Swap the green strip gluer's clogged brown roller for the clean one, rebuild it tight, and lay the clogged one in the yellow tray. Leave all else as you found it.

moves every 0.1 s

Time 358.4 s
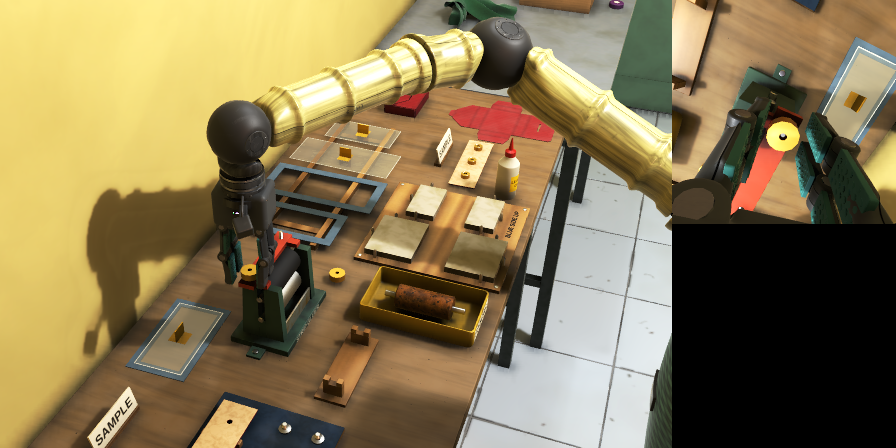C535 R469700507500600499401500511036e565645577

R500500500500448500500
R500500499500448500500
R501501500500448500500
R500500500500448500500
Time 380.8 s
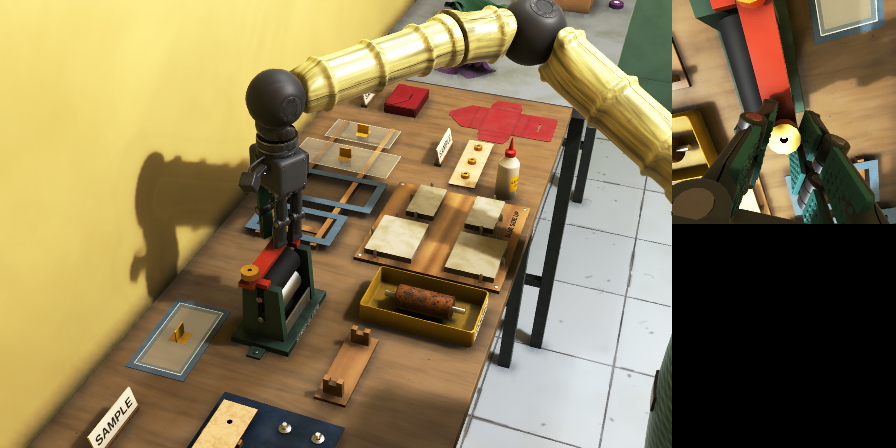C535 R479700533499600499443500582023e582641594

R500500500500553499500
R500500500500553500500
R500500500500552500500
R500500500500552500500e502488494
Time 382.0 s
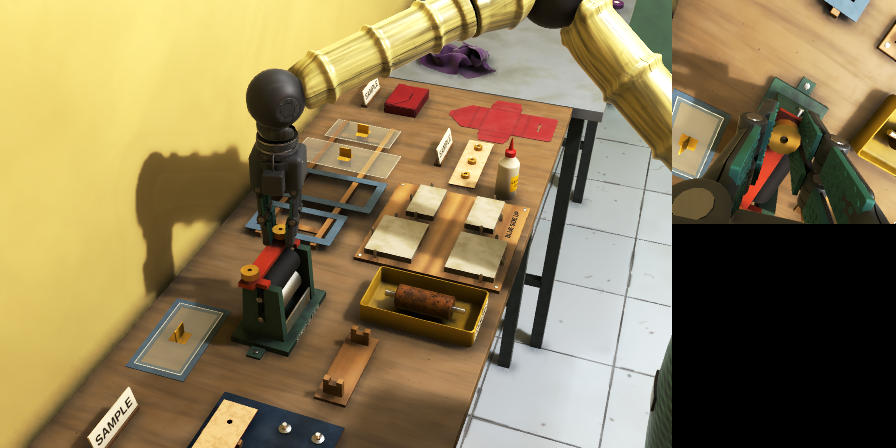C535 R479700532499600499599500488023e586619581

R500500501500539499513
R500500501500522500500
hold
R500500500
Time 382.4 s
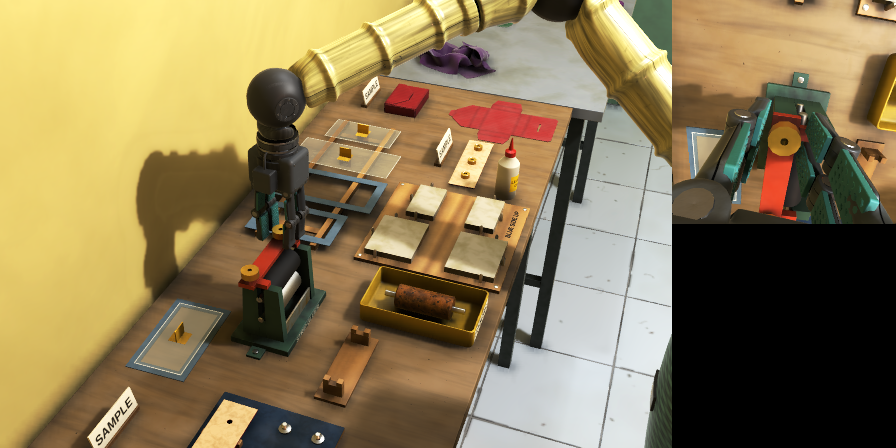C535 R479700533499600499588500453037e587615578

R500500499501494499500
R500500499501479500500
R500500499500464500500
R500500500500453500500
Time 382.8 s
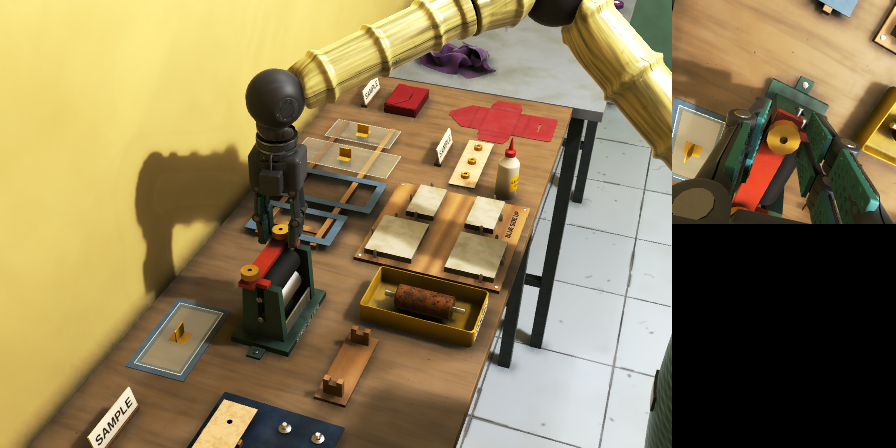C535 R479700533500600499599500489036e587618580

R499500500500447500500
R500500500500445500500
R500501500500445500500
R500500499500445500500
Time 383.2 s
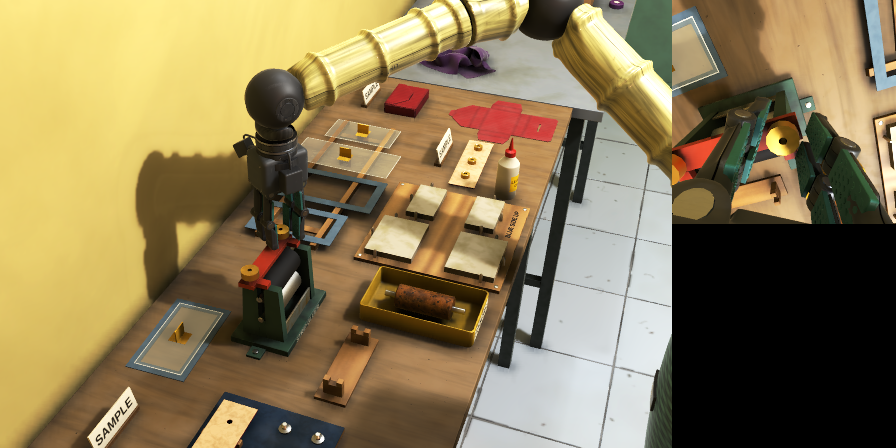C535 R479700533500600499582500557037e585627586

R500500499500446500500e497521513
R500500499500446500500
R500500500500447500500
R500500499500448500500
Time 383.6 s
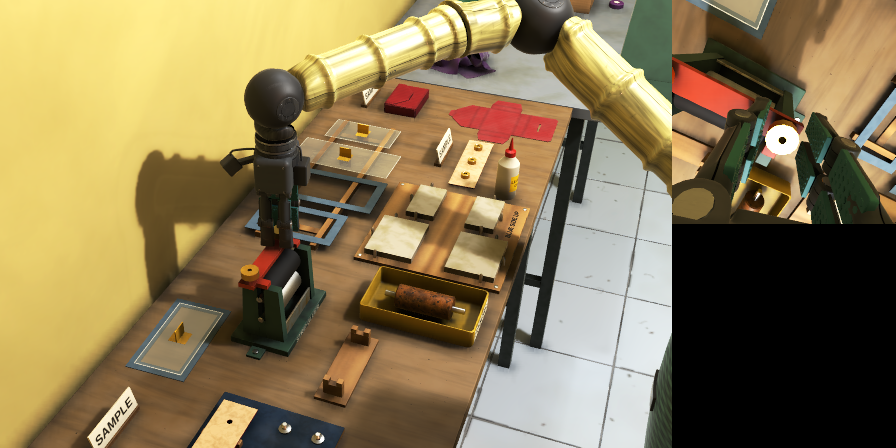C535 R479700533500600499506501600036e583635591

R500500499500448500500
R500500500500447500500
R500500500500448500500
R500500499500448500500
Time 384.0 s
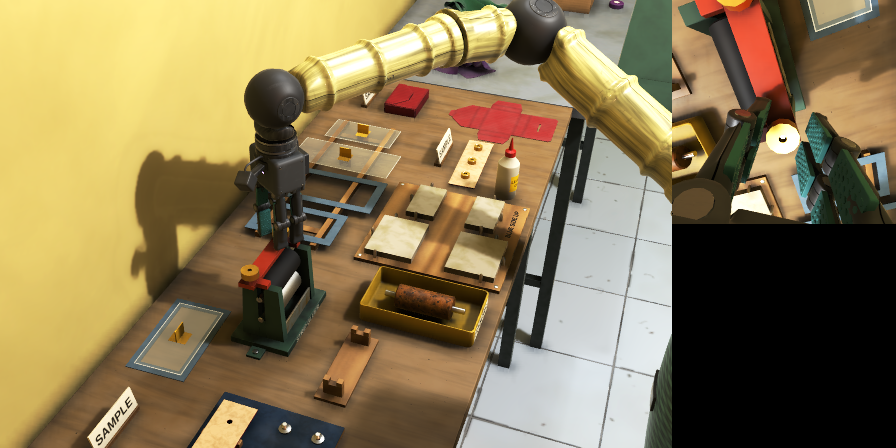C535 R479700533500600499441501581036e582641593

R500500499500447501500
R501501500500447500500
R500500500500447500500
R500500499500448500500e496516505
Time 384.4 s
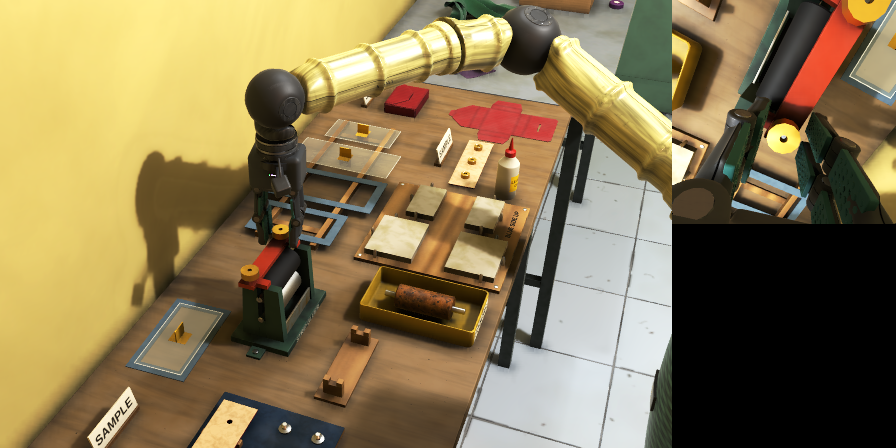C535 R479700533500600499401500515036e581646596

R500500499500448500500
R500501500500447500500
R500501500500447500500
R500500499500448500500
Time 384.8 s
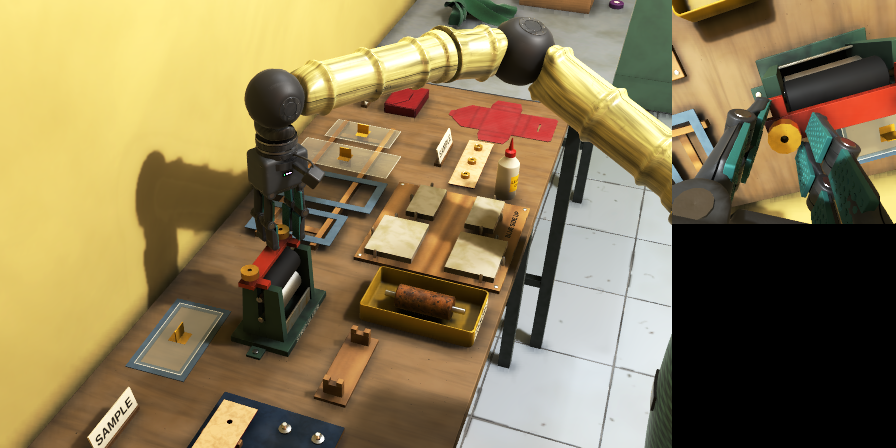C535 R479700533500600499420499441036e580652597

R500500499500448500500
R500500499500449501500
R500500500500454501500
R500500500500465500500
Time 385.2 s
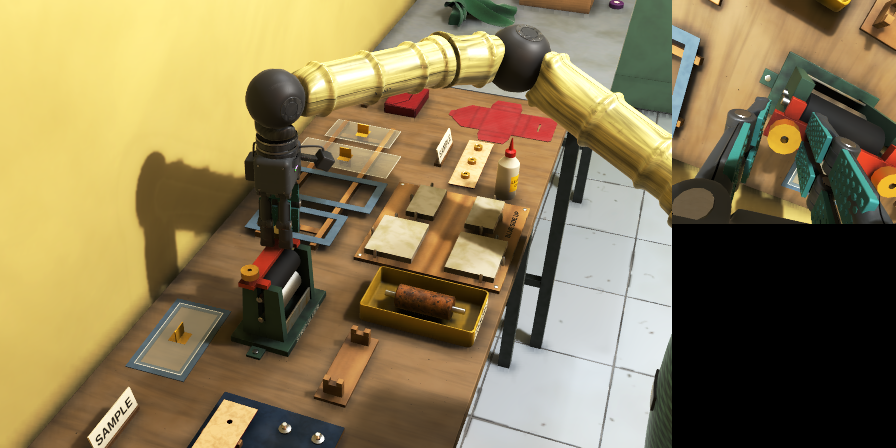C535 R479700533499600499488499401036e579656598

R500500500500483500500e498505500
R500500499501496500500
hold
R500500500500500500481
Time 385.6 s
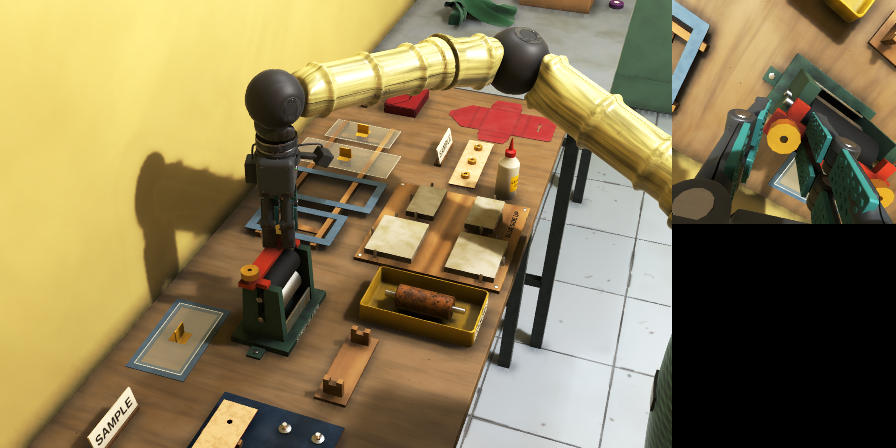C535 R479700533500600499496499400036e578657598

R500500500
hold
hold
hold
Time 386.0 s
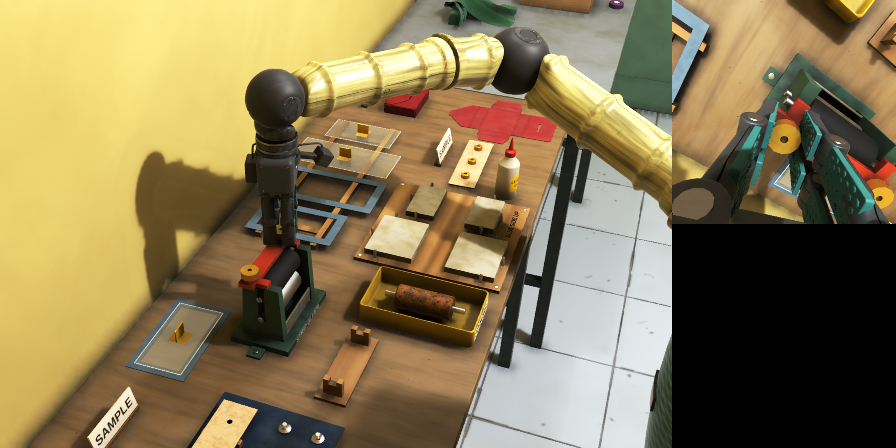C535 R479700533500600499496499400023e579657598

R500500500500500500492
hold
hold
R500500500500517500500
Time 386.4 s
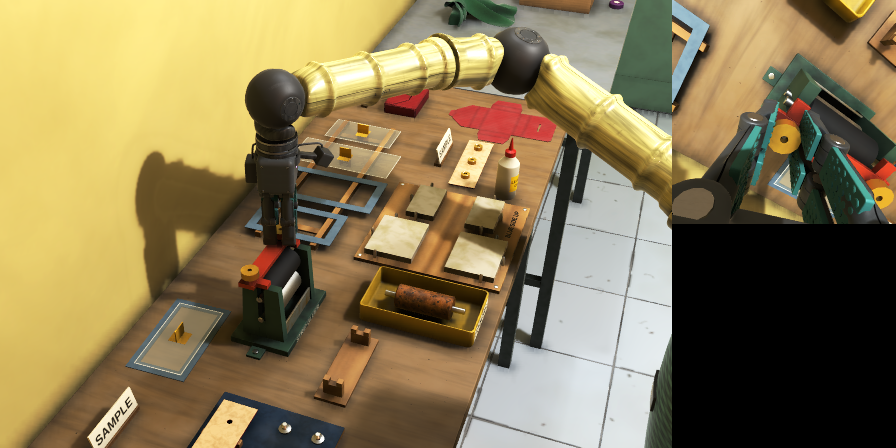C535 R479700533500600499493499400023e579657598

R500500500500535500500
R500500500500546500500
R500500500500550499500e501493498
R500500500500552499500
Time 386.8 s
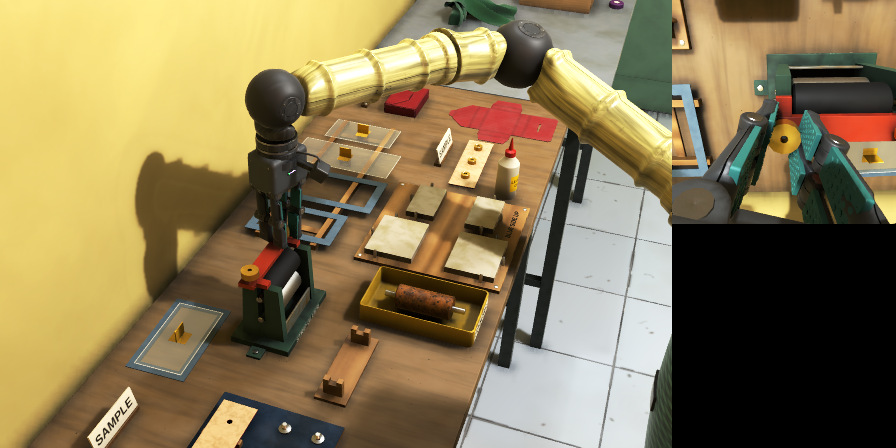C535 R479700533500600499431499427023e579653597

R500501500500552500500
R500501500500553500500
R500501500500552500500
R500501500500552500500
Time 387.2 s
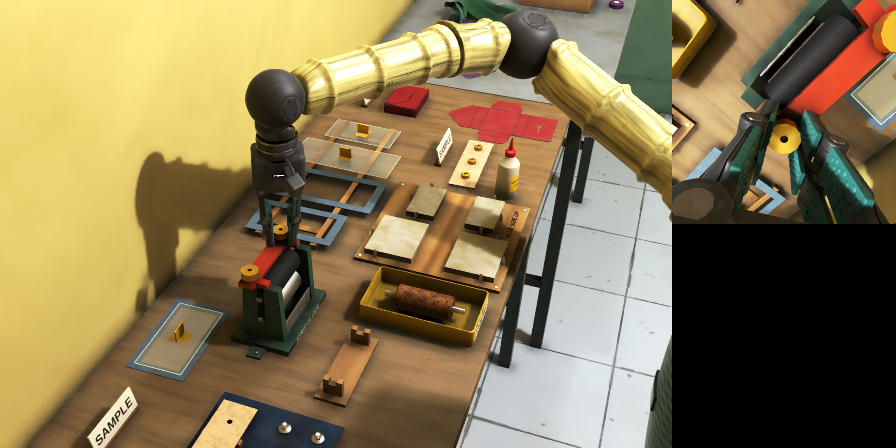C535 R479700533500600499400500497023e581648596

R500501500500553500500
R500501500500553500500e502490497
R500501500500552500500
R499501500499553500500
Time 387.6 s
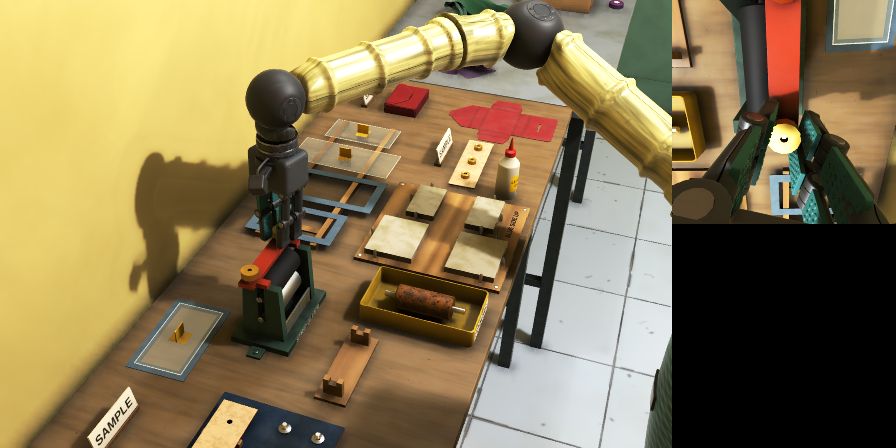C535 R479700533500600499428500569023e582643595

R499501500499553500500
R499501500500552500500
R499501500500553500500
R499501500500553500500
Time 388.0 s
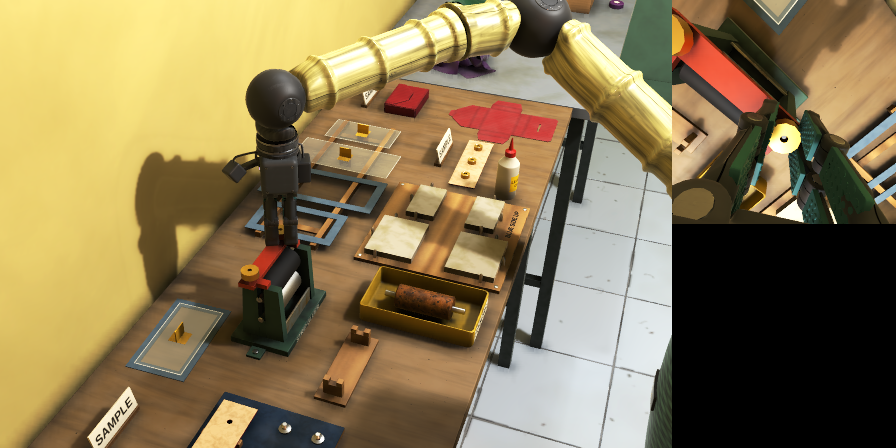C535 R479700533500600499488501599023e583637592

R499501500500553500500
R499501501500552500500
R499501501499553500500e503487493
R499501501499553500500
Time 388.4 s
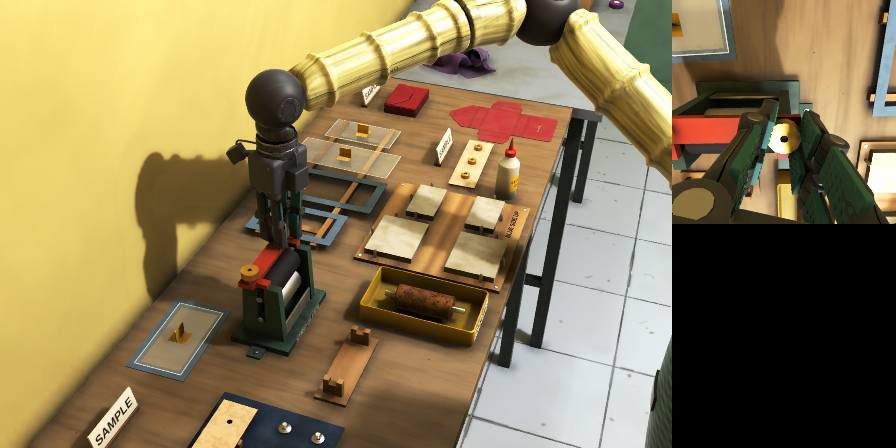C535 R479700533500600499569501572023e584630589

R499501501500554500500
R499501501500555500500
R499501501500555500500
R500501501500554500500
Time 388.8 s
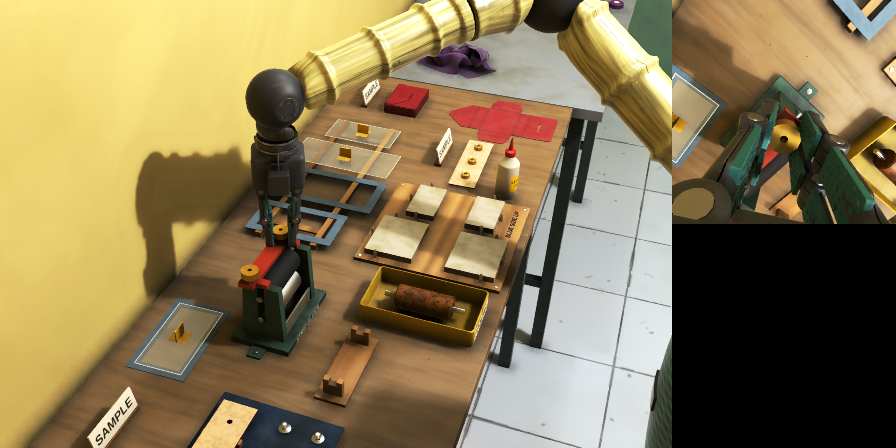C535 R479700532500600499600500499023e586622583

R500501501500549500500
R499501501500540499513
R499501501500523499500
R500501499500508500500
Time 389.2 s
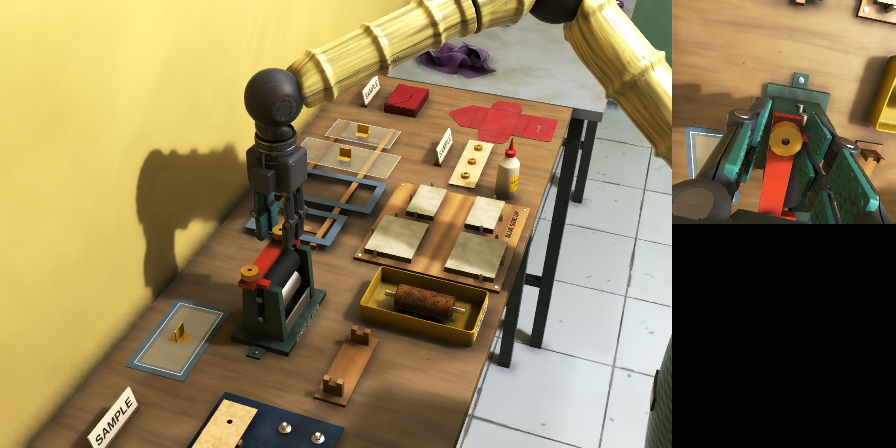C535 R479700533500600499589499454036e587616578

hold
R500501499500496500500
R500501499500481500500
R500501499500464501500e498516514
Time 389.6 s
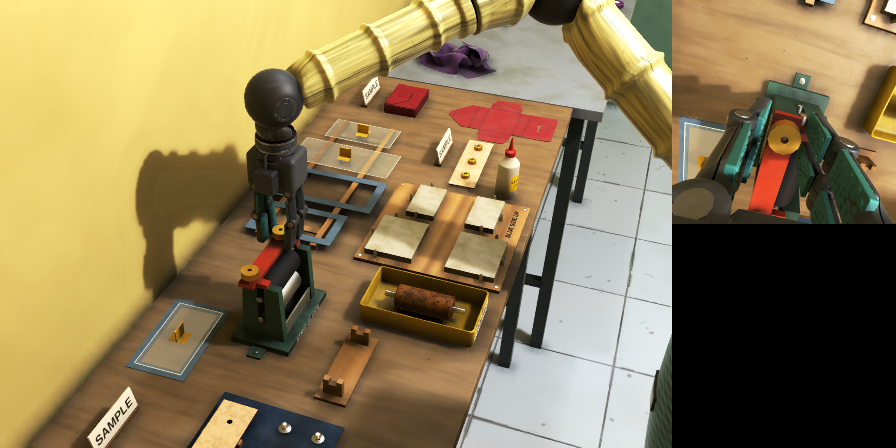C535 R479700533500600499595499470036e586617579

R500501500500452501500
R500501500501447500500
R500501500501445500500
R500501499500444501500
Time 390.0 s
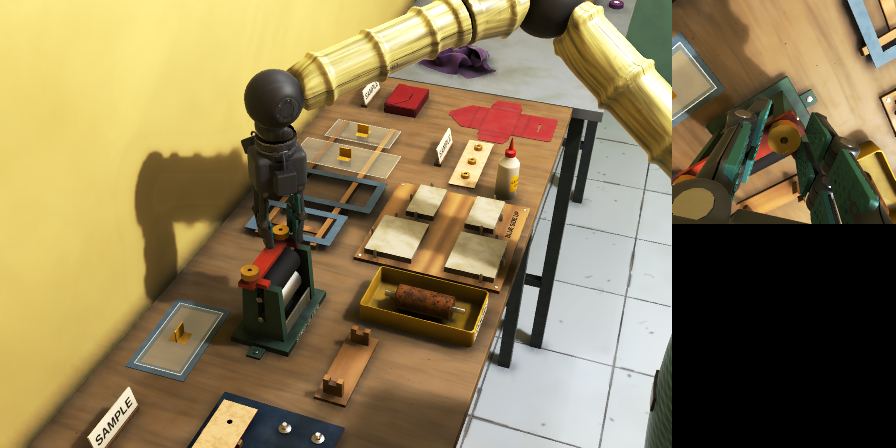C535 R479700533500600499593500536036e585625585

R500501500500445500500
R500501500500447500500
R499501499500447500500
R500501499500447500500
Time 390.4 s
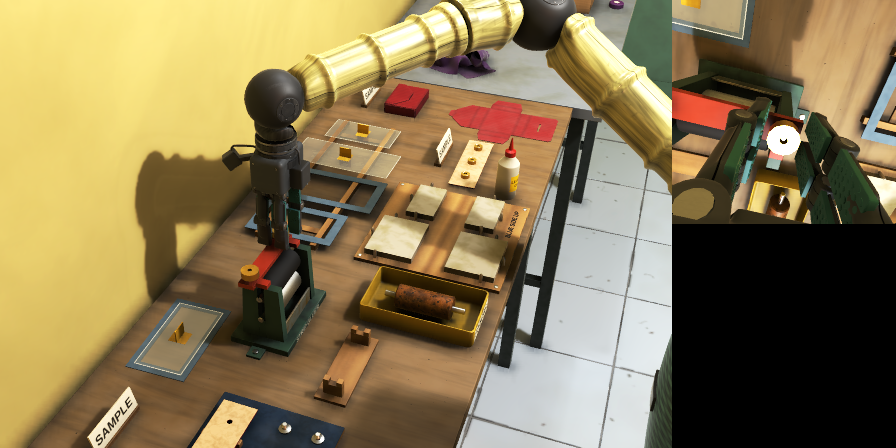C535 R479700533500600499538501592036e584633590

R501501500500447500500
R501501500500447500500
R501501499500447500500e496518508
R500501499501447500500
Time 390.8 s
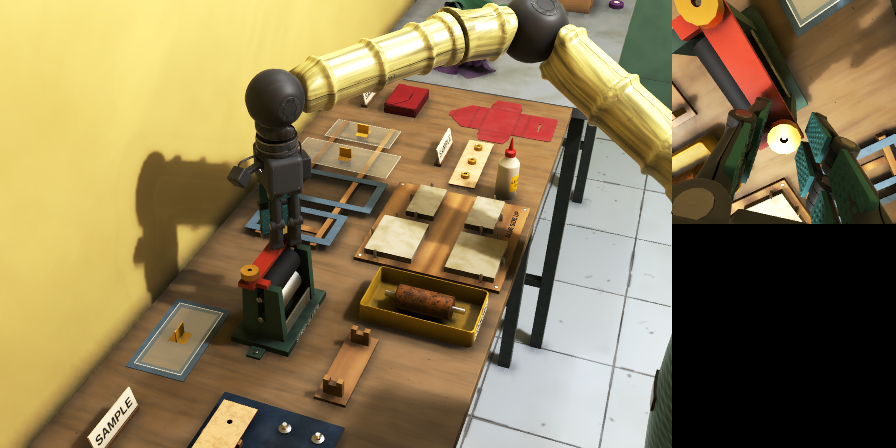C535 R479700532500600499452501588036e582640593

R500501500501448500500
R500501500500448500500
R500501501500448500500
R500501500500448501500
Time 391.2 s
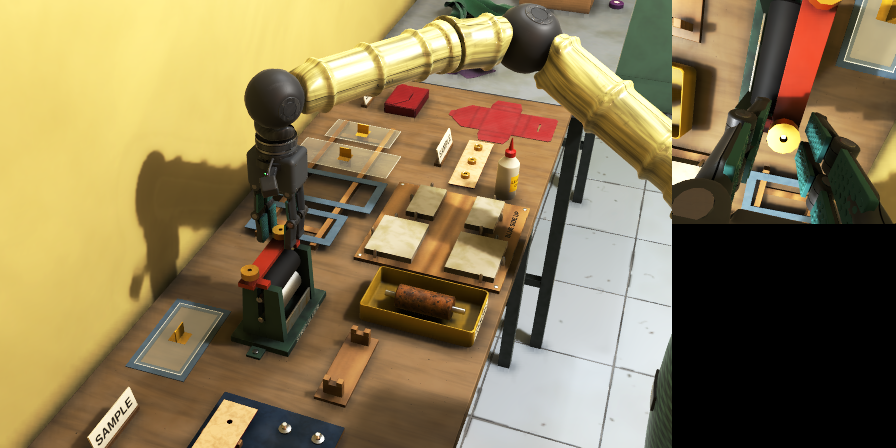C535 R479700533500600499404500529036e581645595

R500501500500447501500
R500501500500448500500e497515504
R500501500501447500500
R499501499501447500500
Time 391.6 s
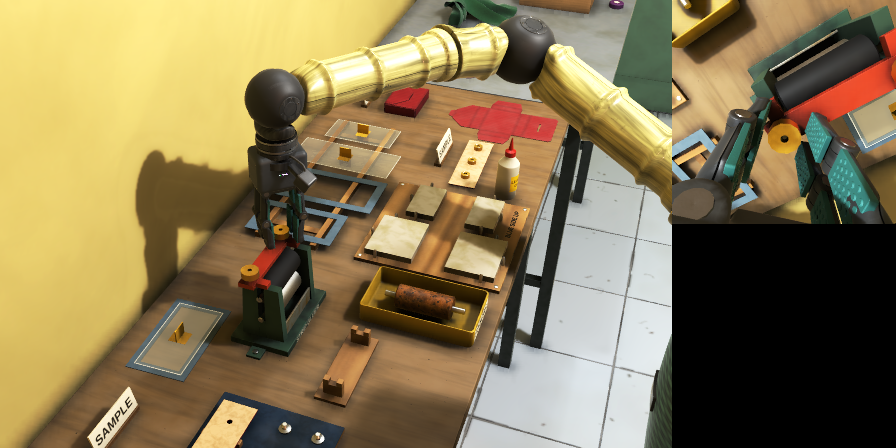C535 R479700533500600499408500461036e580651597

R500501499500448501500
R500501499500447501500
R500501500500449500500
R500501500501453500500
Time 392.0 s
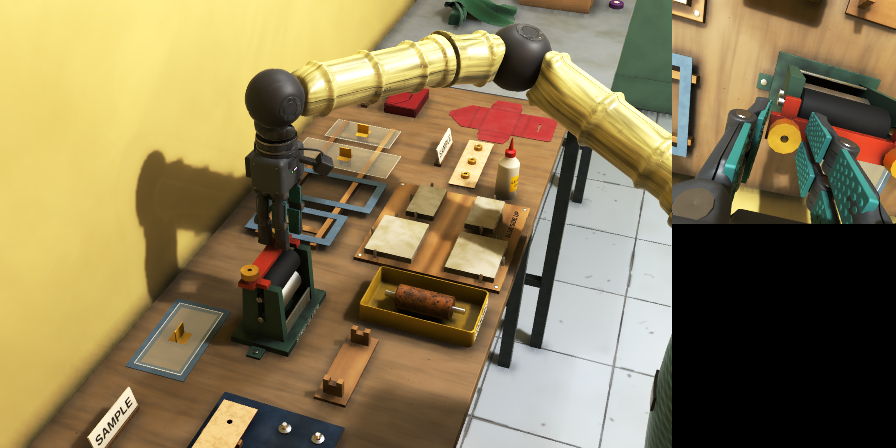C535 R479700533500600499470499405036e579655598

R500501499501462500477e498510502
R501501499500479500500
R500501500500494500500
hold
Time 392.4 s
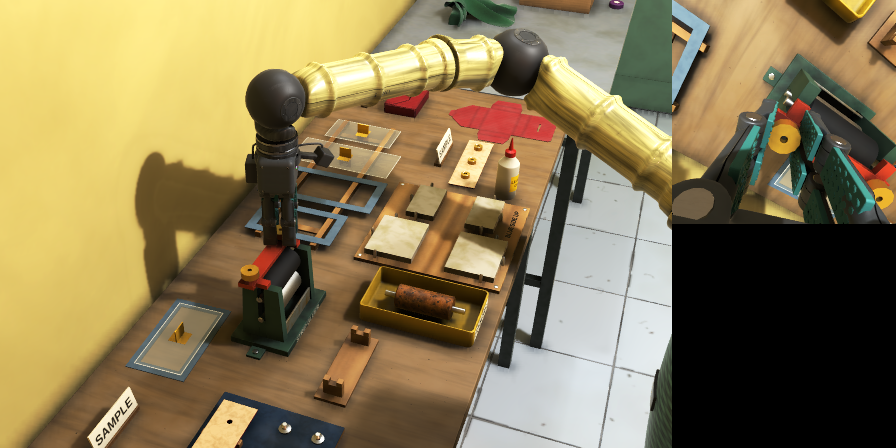C535 R479700533500600499496499400024e578658598

hold
hold
R500501500500516500500
R500501500500533500500
R500501500500544500500
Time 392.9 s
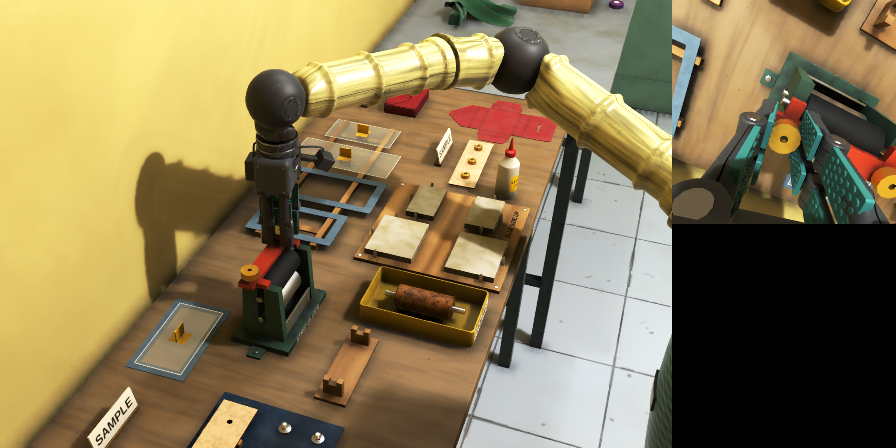C535 R479700533499600499474499403024e579656598

R500501500499549499500
R500501500499551500500
R500501500500551500500
R500501500500551500500e502492498
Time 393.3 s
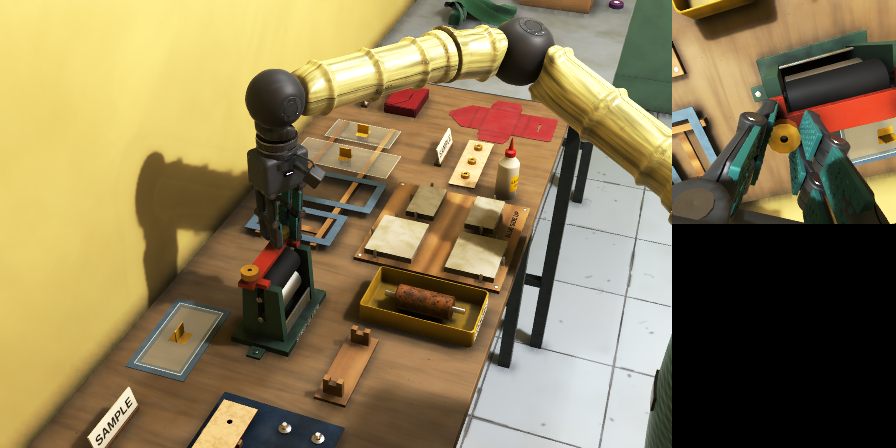C535 R479700533500600499421499438023e580651597

R500501500500552500500
R500501500500552500500
R500501500500551499500
R500501500500551499500
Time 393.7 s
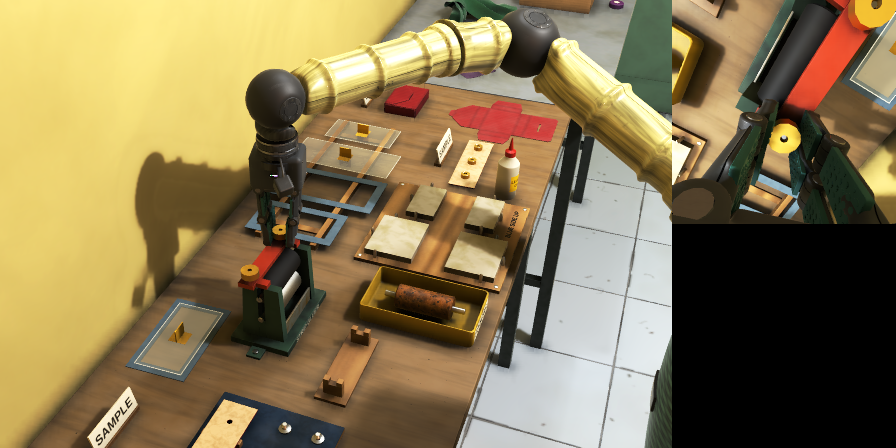C535 R479700533500600499402500520023e581647596

R500501500500552500500
R500501500500551500500
R500501500500551500500e502490496
R499501500500551499500
